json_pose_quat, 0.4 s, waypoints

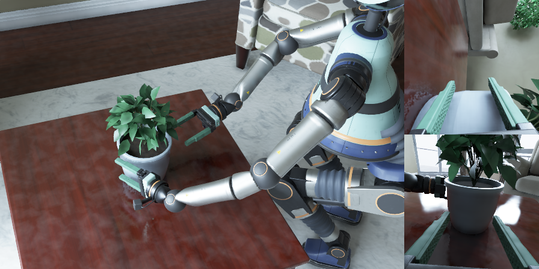R 522 237 514, 50 85 -17, 86 -50 0, 80. L 630 448 493, 95 -28 -13, 14 2 99, 62. Camera 14 1457 1753, 24 -69 -68, -92 -39 6
{"right": {"position": [0.522, 0.237, 0.514], "rotation": [0.321, -0.662, -0.381, -0.560], "gripper": 0.080}, "left": {"position": [0.630, 0.448, 0.493], "rotation": [0.542, 0.587, 0.467, 0.378], "gripper": 0.062}}

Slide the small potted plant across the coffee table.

{"right": {"position": [0.523, 0.236, 0.514]}, "left": {"position": [0.631, 0.429, 0.493], "rotation": [0.550, 0.601, 0.454, 0.362]}}
